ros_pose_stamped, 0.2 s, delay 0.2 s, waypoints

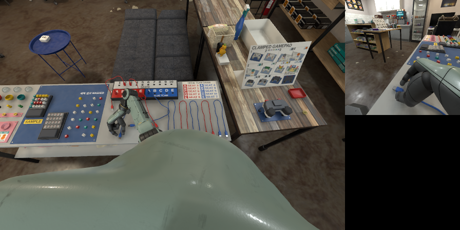R 318 415 26, -53 -23 -82, -39 92 0, 10, tips 20 35 149, 21 76 150, 8 52 90, -13 48 80. Base. Camera 93 15 861, 45 10 -88, 23 -97 0
pose: {position: {x: 0.3183, y: 0.4151, z: 0.0262}, orientation: {x: 0.192, y: -0.934, z: 0.060, w: 0.295}}
gripper: {position: 0.0101}
thumb: {thumb_x: 0.0196, thumb_y: 0.0351, thumb_z: 0.1489}
index: {index_x: 0.0210, index_y: 0.0763, index_z: 0.1500}
middle: {middle_x: 0.0076, middle_y: 0.0523, middle_z: 0.0898}
ring: {ring_x: -0.0134, ring_y: 0.0483, ring_z: 0.0799}
base: {forward: 0.0000, left: 0.0000, turn_left: 0.000}

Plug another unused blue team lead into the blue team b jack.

pose: {position: {x: 0.3185, y: 0.4152, z: 0.0174}, orientation: {x: 0.192, y: -0.935, z: 0.059, w: 0.292}}
gripper: {position: 0.0104}
thumb: {thumb_x: 0.0188, thumb_y: 0.0367, thumb_z: 0.1489}
index: {index_x: 0.0208, index_y: 0.0769, index_z: 0.1501}
ring: {ring_x: -0.0139, ring_y: 0.0482, ring_z: 0.0801}
